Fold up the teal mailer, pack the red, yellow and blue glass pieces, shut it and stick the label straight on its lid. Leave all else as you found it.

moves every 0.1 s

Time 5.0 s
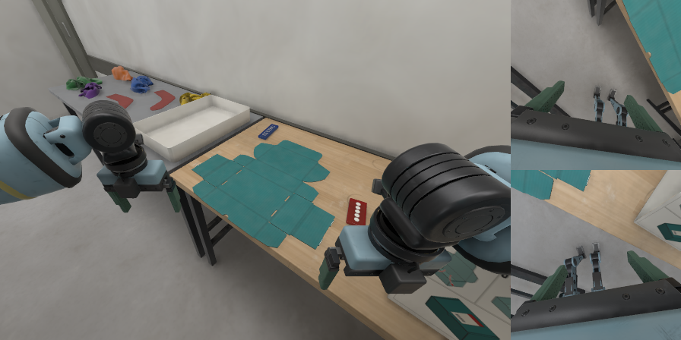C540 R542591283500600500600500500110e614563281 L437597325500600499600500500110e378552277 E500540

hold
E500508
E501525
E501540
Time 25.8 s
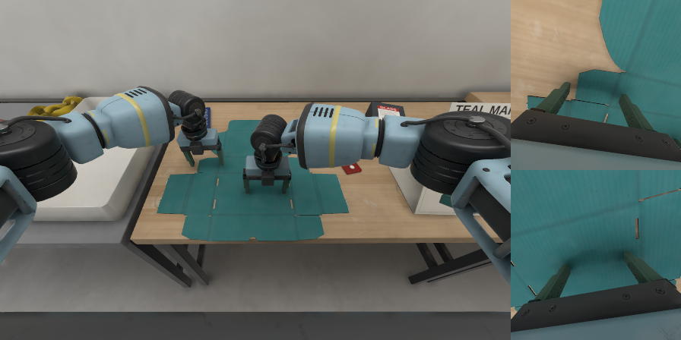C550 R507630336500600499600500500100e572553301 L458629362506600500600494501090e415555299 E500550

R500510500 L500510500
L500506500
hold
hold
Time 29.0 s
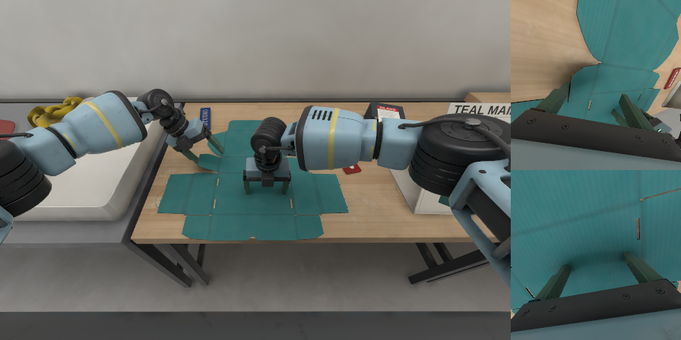C550 R507630336500600500600500500100e572554302 L462619363550587501587450500090e402560294 E500550

L516488501
L516489501499500500472
L515492501
L516494501500500500479
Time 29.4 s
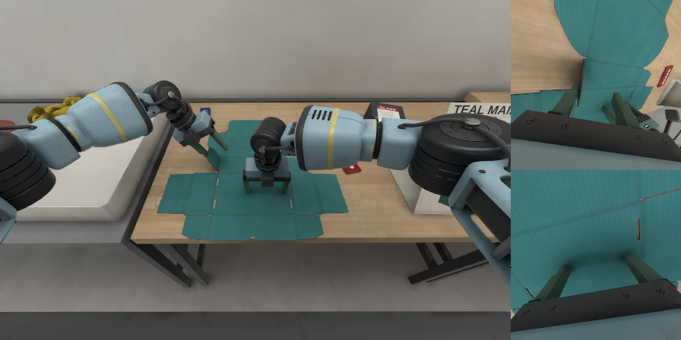C550 R507630336500600500600500500100e572554302 L469614363550587500587450501060e405557296 E500550

L519499502
L523505502
L525512501
L524517501
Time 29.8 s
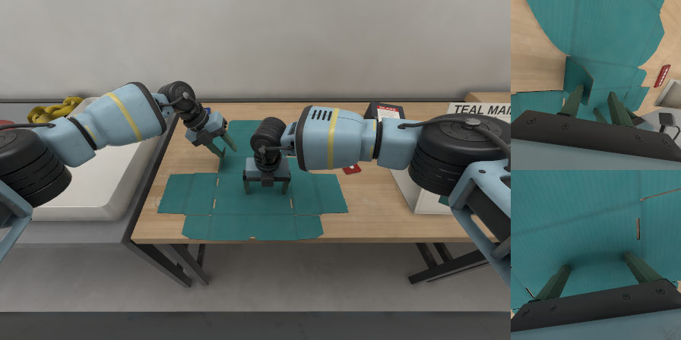C550 R507630336500600500600500500100e572554302 L478616363550587500587450500045e411558298 E500550

L520520501
L515521501
L509518501
L505515501
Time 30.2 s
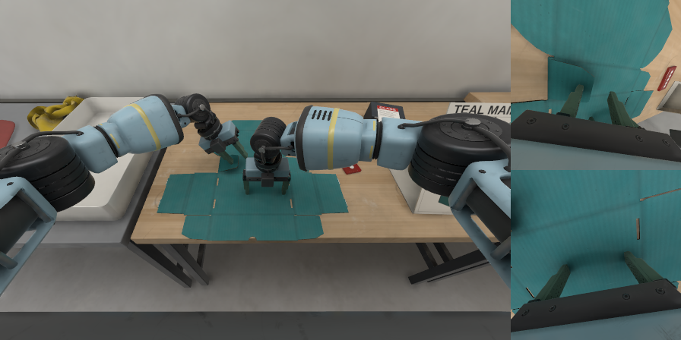C550 R507630336500600500600500500100e572554302 L485623363550587500587450500045e417562299 E500550

L503511501
hold
L497495501
L492485501
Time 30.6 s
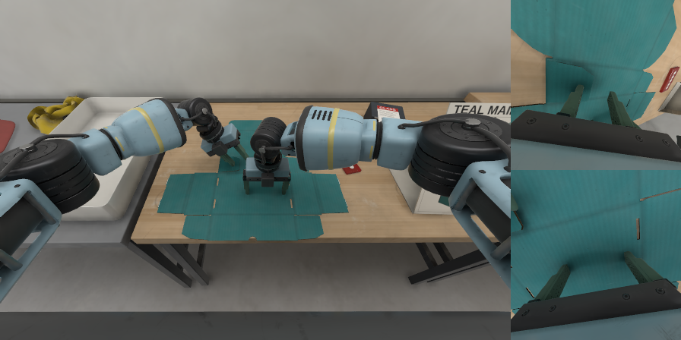C550 R507630336500600500600500500100e572554302 L485625363550587500587450500045e418563299 E500550

L484476502
L477474502
L471478502
L467482499500500500516
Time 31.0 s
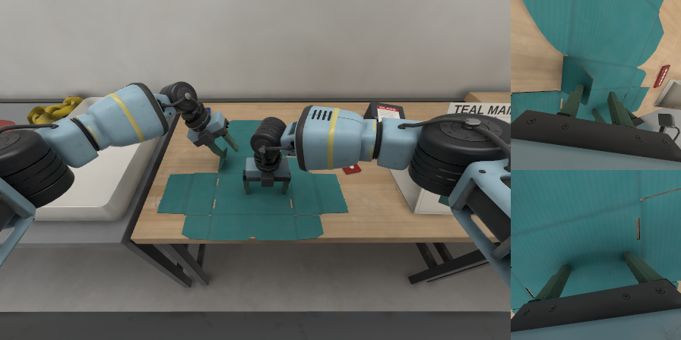C550 R507630336500600500600500500100e572554302 L476614363550587501587450500045e410558298 E500550

L464485491500500503500
L463487482499500507528e466482488
L462492476499500509500
L462497474499500511508
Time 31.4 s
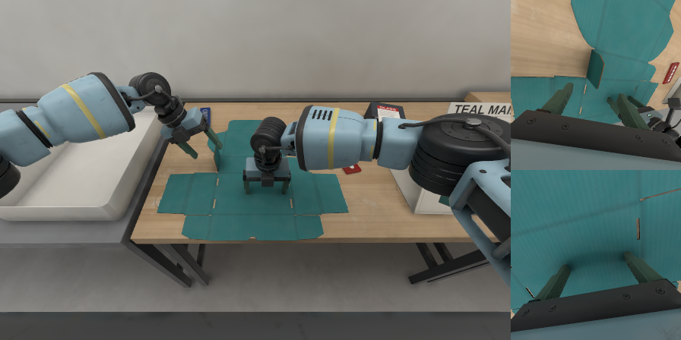C550 R507630336500600500600500500100e572554302 L461608356543590501590457501080e395551292 E500550

L463505473499501513500
L464513474500501515504
L467521475500500515500
L470527476499500514500
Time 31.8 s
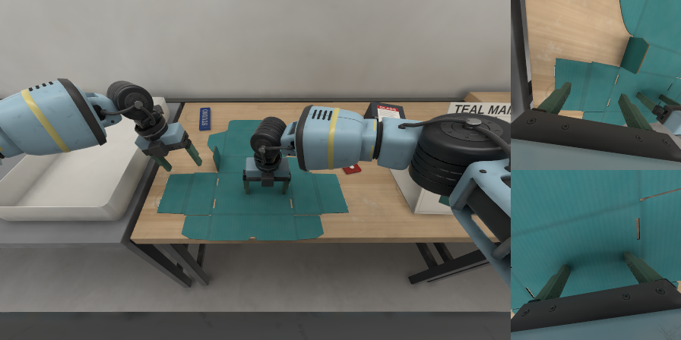C550 R507630336500600500600500500100e572554302 L445613344523597501597477500087e384548285 E500550

L474532478499500514500
L478534481499500512500
L487530489500500507500
L496523497500500502503e502505501
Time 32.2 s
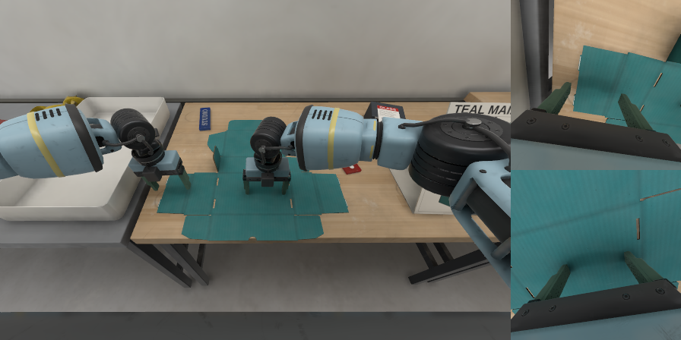C550 R507630336500600500600500500100e572554302 L436626336507600500600493500087e381551282 E500550

L500518501
L500514501
L500509501
hold
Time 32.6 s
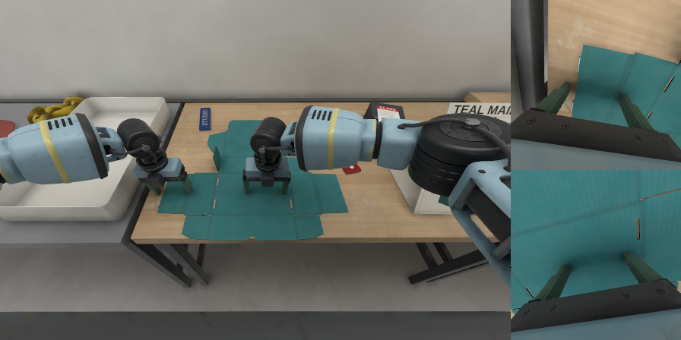C550 R507630336500600500600500500100e571554302 L436631336506600500600494500090e382553283 E500550

L500505501
hold
hold
hold
L504503501
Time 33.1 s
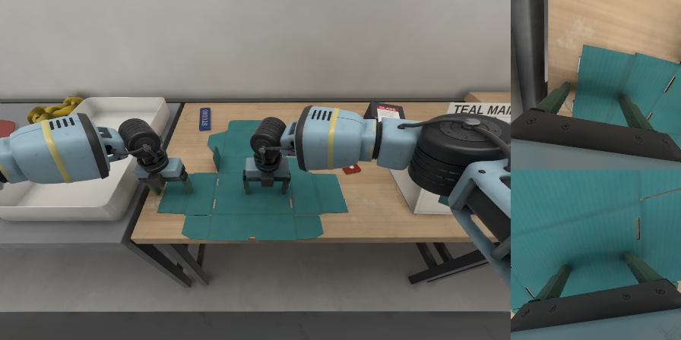C550 R507630336500600500600500500100e571554302 L436631336505600500600495500090e382553283 E500550

L508501501
L510501501
L509501501
L506501501
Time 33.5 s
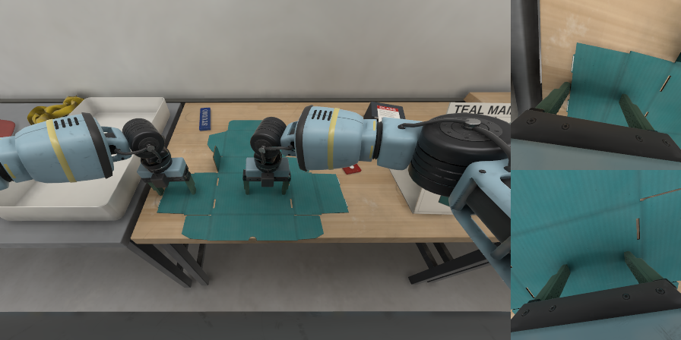C550 R507630336500600500600500500100e572554302 L439631335506600500600494500091e383553284 E500550

L504500501
L504496501
L504493501500500499500
L505490501
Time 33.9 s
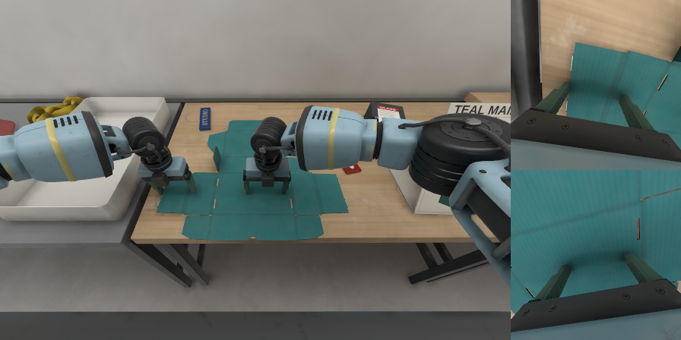C550 R507630336500600500600500500100e572554302 L439629335506600500600494501091e384552284 E500550

L506489501
L508488501
L509488501
L511488501
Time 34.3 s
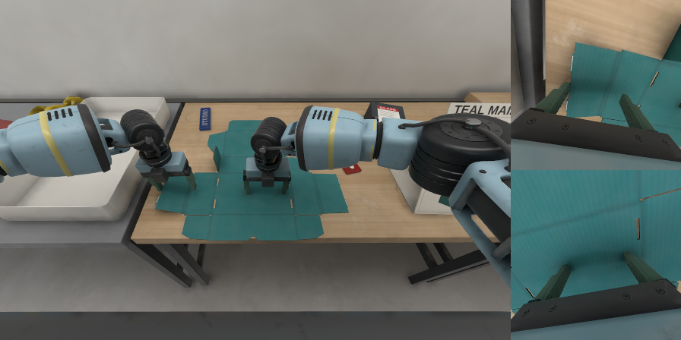C550 R507630336500600500600500500100e572554302 L440624336505600500600495501092e384550284 E500550

L512488501
L514489501
L513491501
L502498501
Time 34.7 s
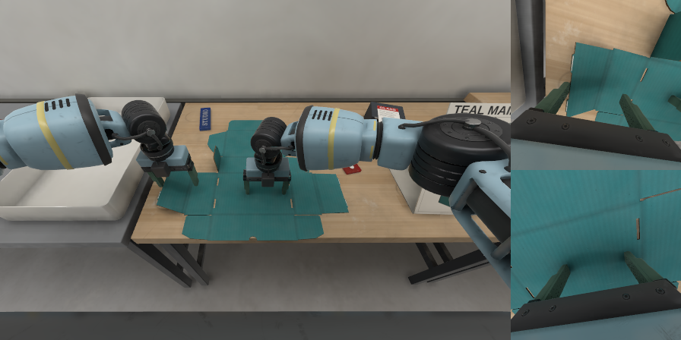C550 R507630336500600500600500500100e572554302 L443619336504600500600496501092e385548286 E500550

L490509501
L485527501
L488537501
L496528501
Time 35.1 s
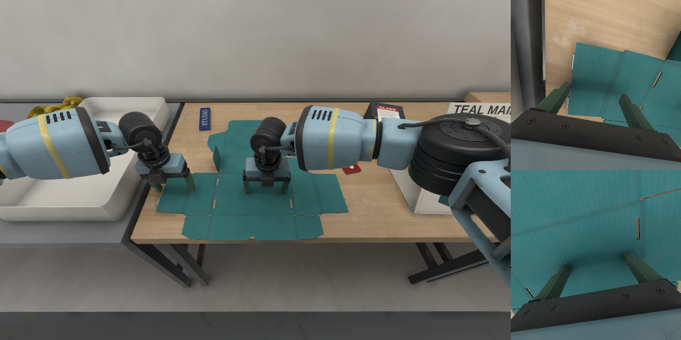C550 R507630336500600500600500500100e572554302 L438629335506600500600494500090e383553283 E500550

L503509501
L506497502
L505493502
L505489502500500498500e500493501
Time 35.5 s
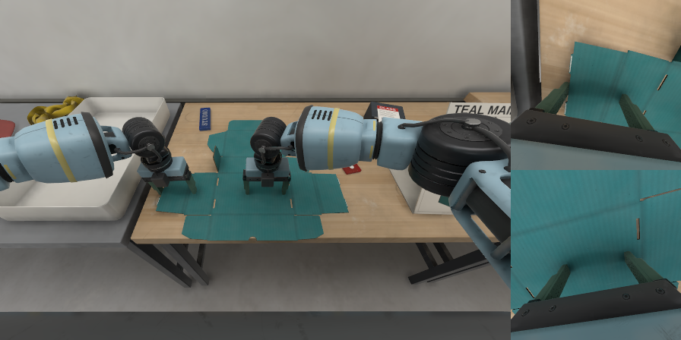C550 R507630336500600500600500500100e572554302 L439629335506600500600494501091e383553284 E500550

L505487501500500496500e496491498
L506486501500501490500
L506485501500501485500
L507484501500500482500
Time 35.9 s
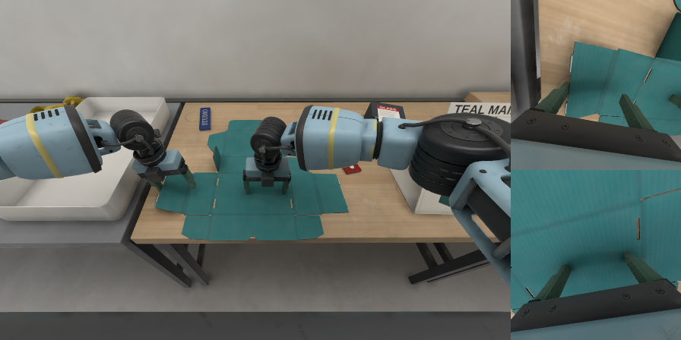C550 R507630336500600500600500500100e572554302 L441623335518598500598482500091e380551281 E500550

L507485501500500481500
L507486501500500480500
L508485501500500481489
L512481501500500486500
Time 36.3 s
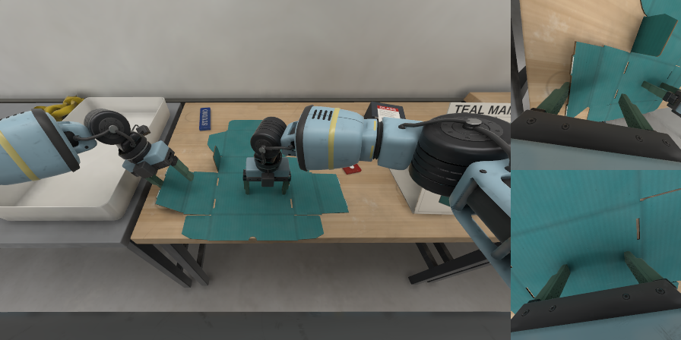C550 R507630336500600500600500500100e572554302 L443617335543590500590457501081e374553275 E500550

L516476502500500491484
L521475502
L525478502500500499494
L530482501
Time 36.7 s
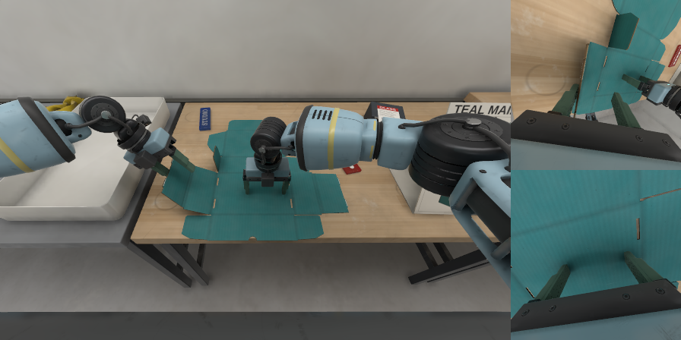C550 R507630336500600500600500500100e572554302 L451606336550587501587450501061e375552276 E500550

L529487501e513491514
L505498501
L477510501
L459518501
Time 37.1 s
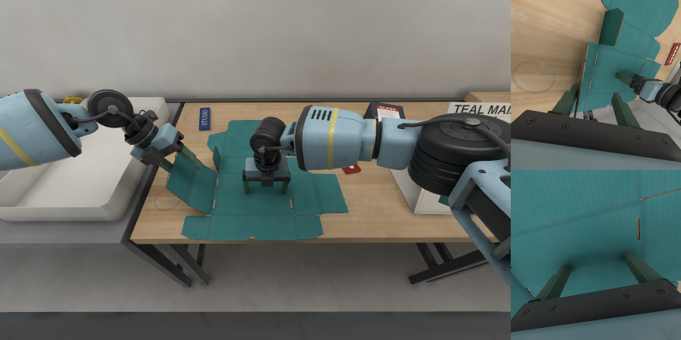C550 R507630336500600500600500500100e571554302 L453605335550587501587450500060e375550277 E500550

L457519498500500499508
L469513483499500501500
L482506466499500502512
L491501457500500503500
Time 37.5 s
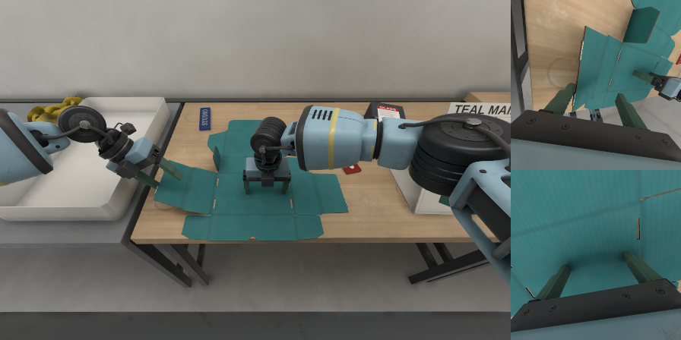C550 R507630336500600500600500500100e572554301 L440610328549587500587451501079e367552267 E500550

L493501457500500504511
L496502464500500507500e488493480
L500505472499500510500e496491494
L509509484499500513500e506495512
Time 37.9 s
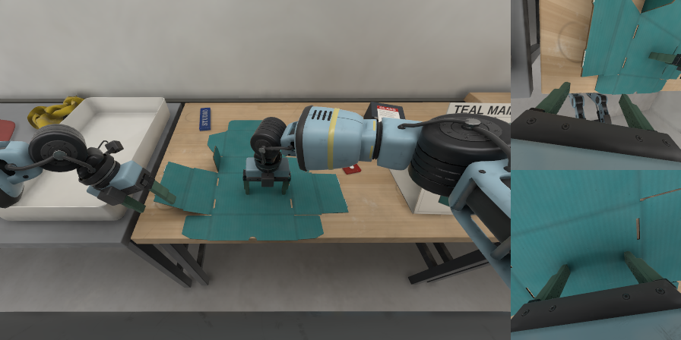C550 R507630336500600500600500500100e572554302 L438611312540592501592460501090e362549258 E500550

L518515492499500515500
L527520497500501516500
L532523499500500516500
L535524499500500514500
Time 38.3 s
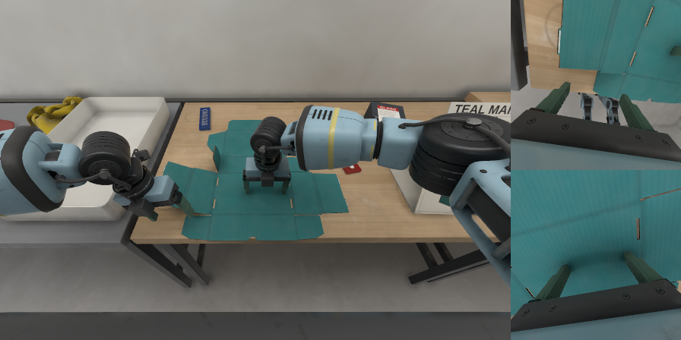C550 R507630336500600500600500500100e572554302 L449618308518598500598482500090e372550273 E500550

L534523500500500512500
L521522501500500508500
L507520502
L500518501
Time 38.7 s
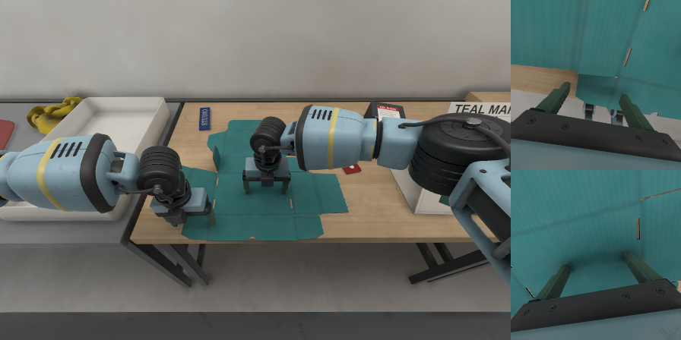C550 R507630336500600500600500500100e571554301 L458628308506600500600494501090e384555284 E500550

L499514501
L500508501
hold
hold
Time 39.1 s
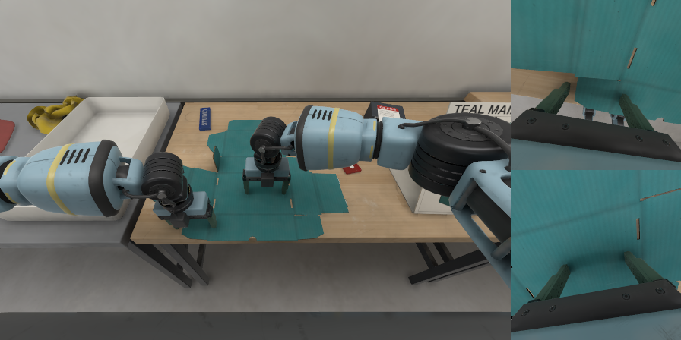C550 R507630336500600500600500500100e572554302 L458630308505600501600495501090e384556284 E500550

L504502501
L507501501
L509500501
L507500501
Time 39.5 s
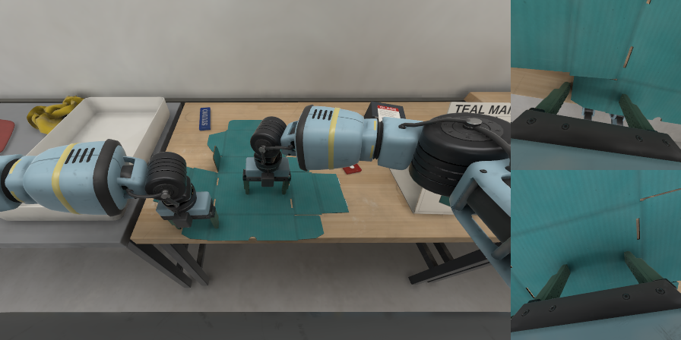C550 R507630336500600500600500500100e572554302 L460630308505600500600495500090e386557285 E500550

L504500501
L502499501
L502496501
L503493501
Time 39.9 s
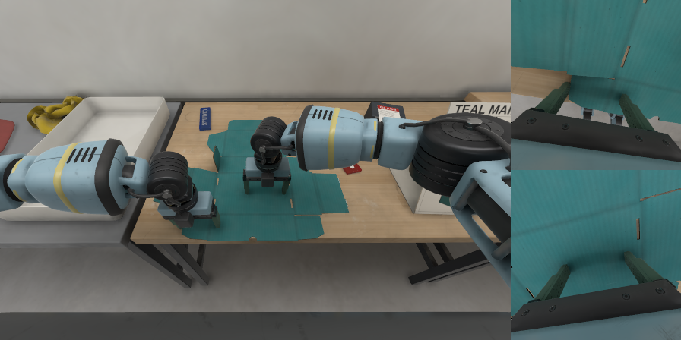C550 R507630336500600500600500500100e572554301 L461630308506600500600494501091e386556286 E500550

L504491501
L505489501
L506489501e503491503
L507488501
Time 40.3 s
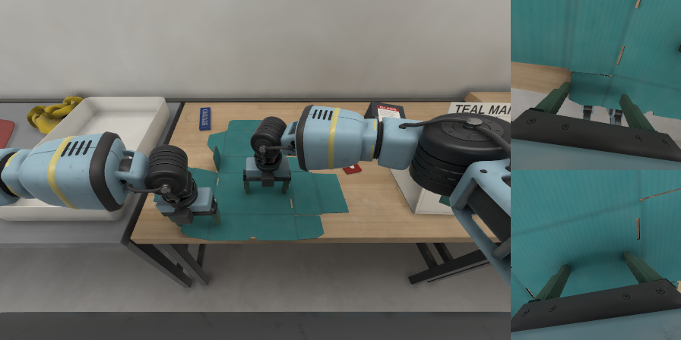C550 R507630336500600500600500500100e572554302 L462626308505600500600495501091e387554286 E500550

L509488501
L508490501
L500498501500500498500
L491508501500500497500
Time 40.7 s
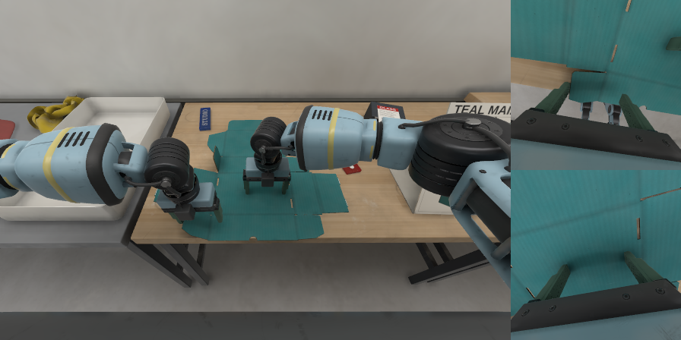C550 R507630336500600500600500500100e572554302 L463622308506600500600494501091e387552287 E500550

L488519501499500496500
L491524501499500495500
L498517502500500494500
L504504501501500493500
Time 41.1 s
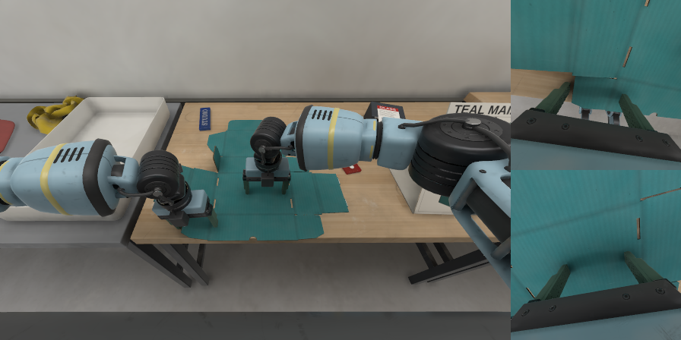C550 R507630336500600500600500500100e572554302 L460630308512599500599488501090e383557283 E500550

L504494501500500488500
L503491501500500483500
L501488501500500481500
L501487501500500482500
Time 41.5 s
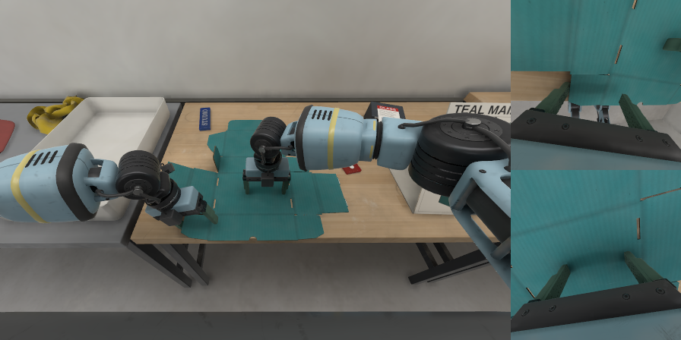C550 R507630336500600500600500500100e572554302 L461626308534594500594466501091e375558275 E500550

L504486501500500484500
L507485501500500487500
L511484501
L514486501500500498489
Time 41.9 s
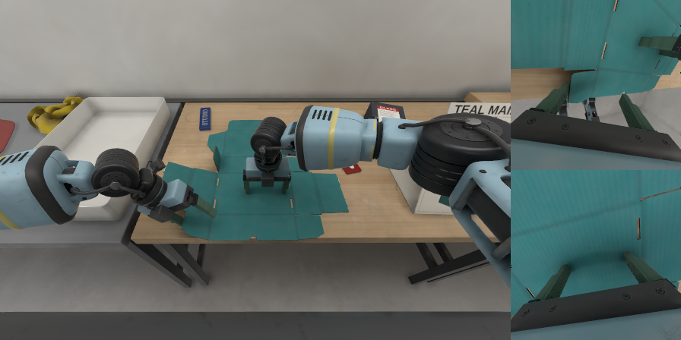C550 R507630336500600500600500500100e572554302 L463619308550587501587450501091e370558270 E500550

L516487501500500499500e507494510
L515489501499500499473
L515491502
L516494502500500500479
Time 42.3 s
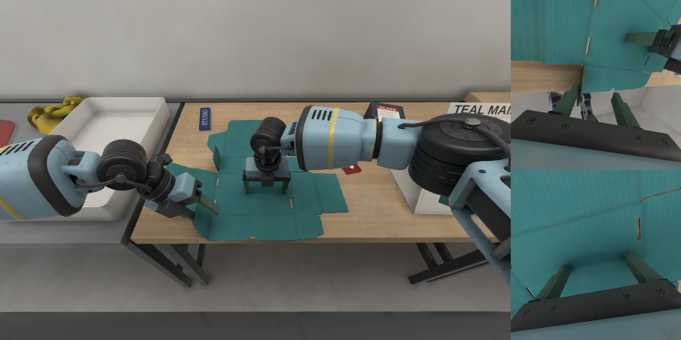C550 R507630336500600500600500500100e572554302 L469614308551586500586449501060e374556274 E500550

L519499502
L523505501
L524512501
L524517501
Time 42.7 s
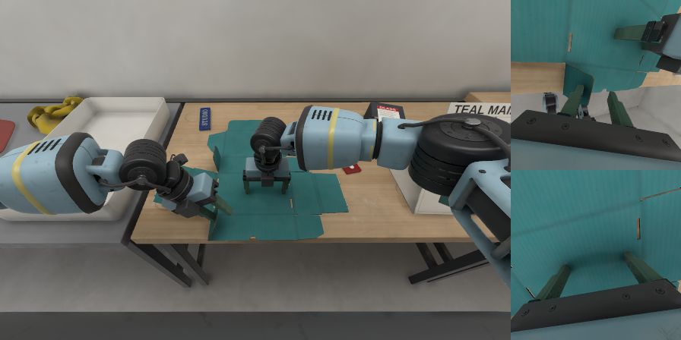C550 R507630336500600500600500500100e572554302 L479616309550586501586450501045e380558280 E500550

L520519501
L515520501
L509518502e509506506
L506515501
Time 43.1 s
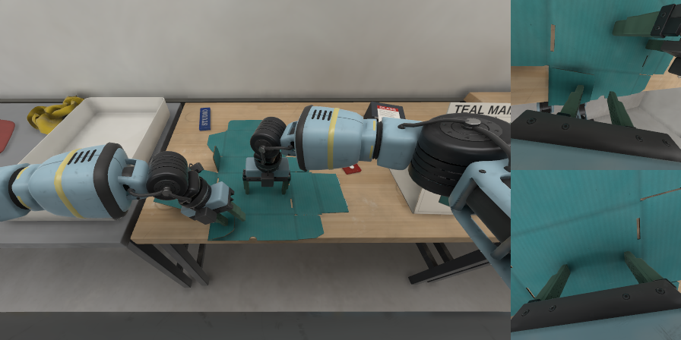C550 R507630336500600500600500500100e572554302 L485623308550586500586450501045e386562284 E500550

L503510501
hold
L497495501
L492485501
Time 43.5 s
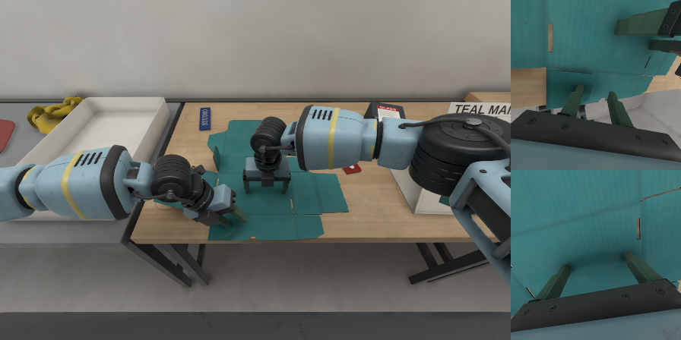C550 R507630336500600500600500500100e572554302 L486624308550587501587450501045e386562284 E500550

L484476501
R501508500 L477474501
R505496506500500501500 L471477501
R511484513500500502496 L471482502500500501513
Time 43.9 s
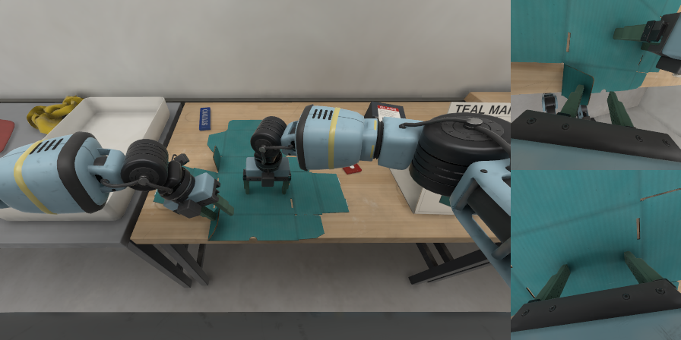C550 R508629336500600500600500500100e572553301 L477614308550586501586450501045e378556279 E500550

R519478522 L484481511500500507500
R525483527500500502495 L500481520499500514518
R529492529 L508485526499500518500e534477532
R531497531500500502500 L510492527500500518513
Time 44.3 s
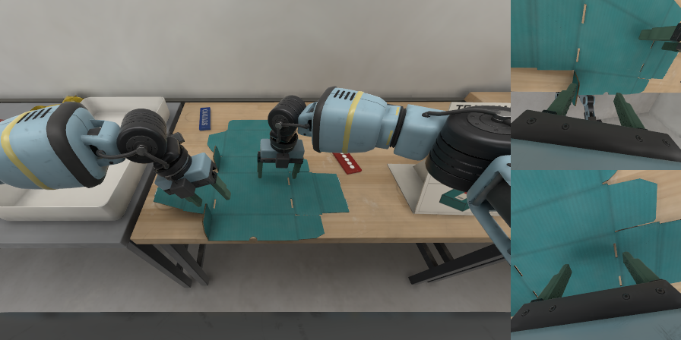C550 R517622347497600500600503500094e577551301 L474606316535594500594465501070e384549284 E500550

R531500529500500502500 L514502530500500517500
R531502527500500502496 L518514532500500515510
R532504527 L519525531500500514500
R530507524500500501500 L518534527500500512507
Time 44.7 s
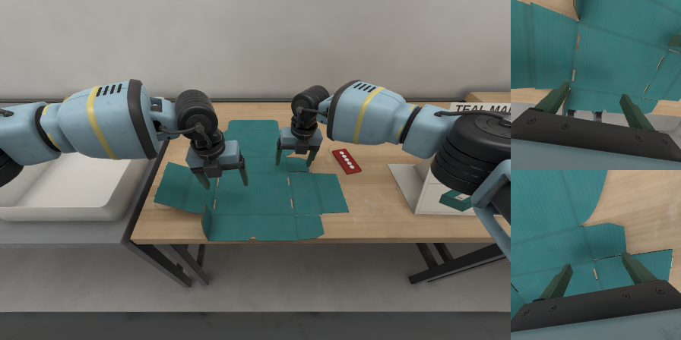C550 R531623360494600500600506500090e580552300 L481611329513599500599487501093e404547296 E500550

R518513514500500501500 L516540521500500510500
R506517505 L513542515501500508500
R500517500 L508534508501500505500
R500513500 L503525503
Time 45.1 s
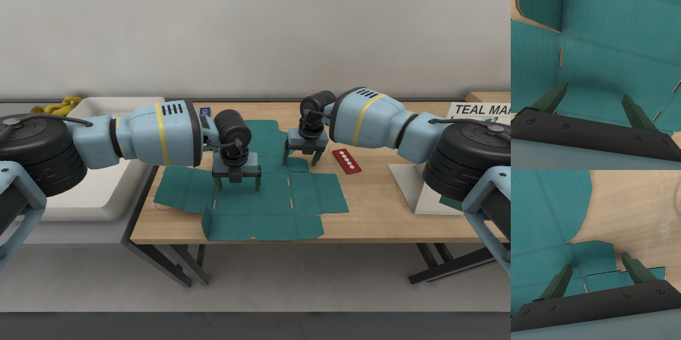C550 R536629363493600500600507500090e579556299 L486627335500600499600500501100e420554300 E500550

R499508500 L500518500
R499505500 L499514500
L500510500
hold
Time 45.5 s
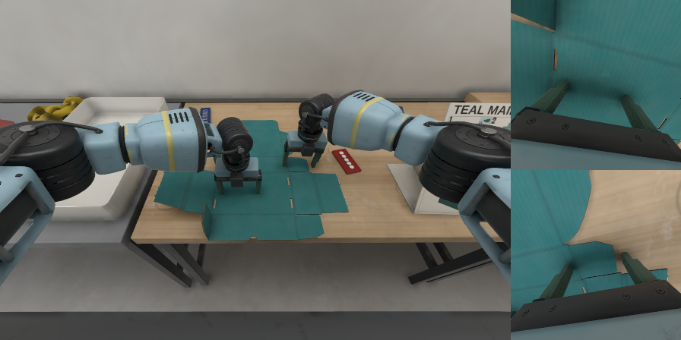C550 R536630364495600500600505500090e578557300 L486631336500600500600500501099e421556301 E500550

hold
R495502501
R491501501
R489500501
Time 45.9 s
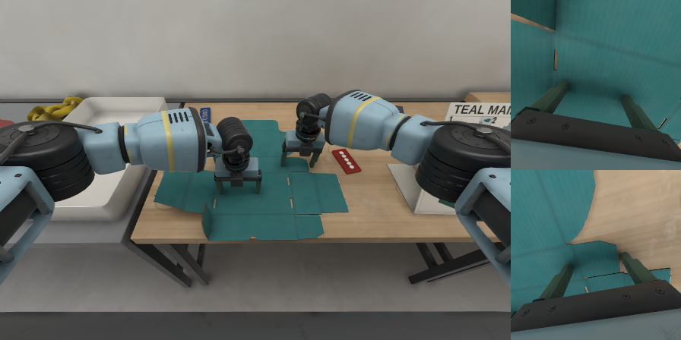C550 R534630364495600500600505500090e576557300 L486631336500600500600500501099e421556301 E500550

R492500502
R496500502
R497499501
R497496501
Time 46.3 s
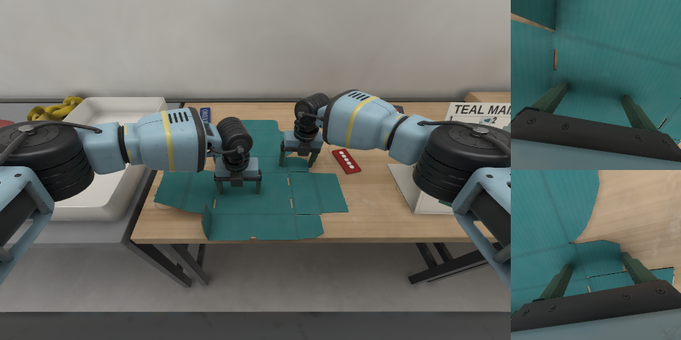C550 R533630364494600500600506500091e575557301 L486631336500600500600500501100e421556301 E500550

R496493501
R495490501
R494489501
R493489501
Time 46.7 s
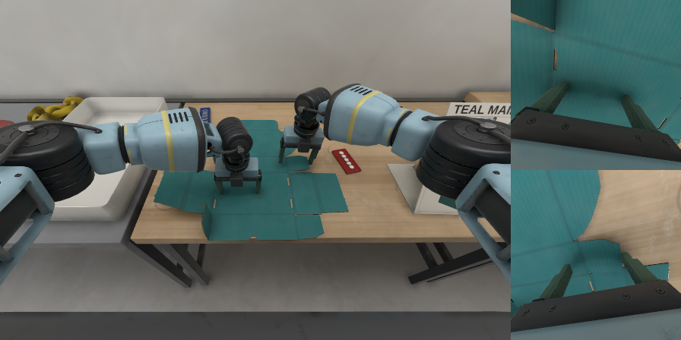C550 R533626364495600500600505500091e576555301 L486631336500600500600500501099e421556301 E500550

R492489501
R490488501
R490490501
R498498500
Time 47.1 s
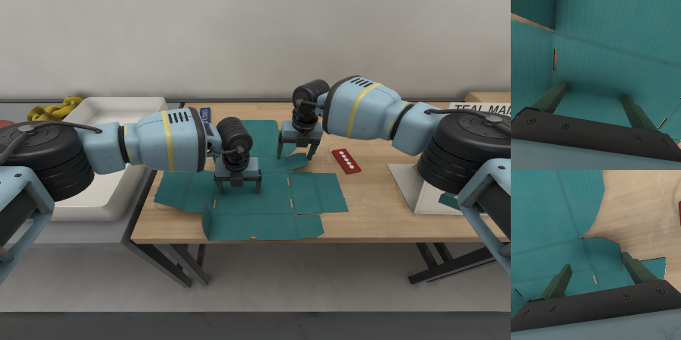C550 R531621364495600500600505500091e575553301 L486631336500600500600500502100e421556301 E500550

R507508500500499503500
R511520501500500504500
R509525501500500505500
R501516501500500506500
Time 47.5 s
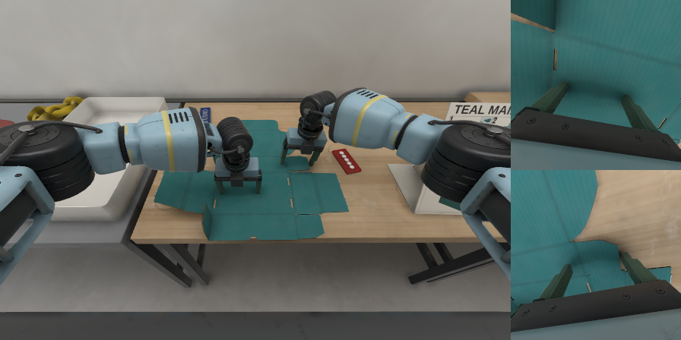C550 R534629364489599500599511500090e579557300 L486631336500600500600500502100e421556301 E500550

R497503502500500507500
R496494502500500512500
R497491501499500517500
R499489500499500519500e522503493
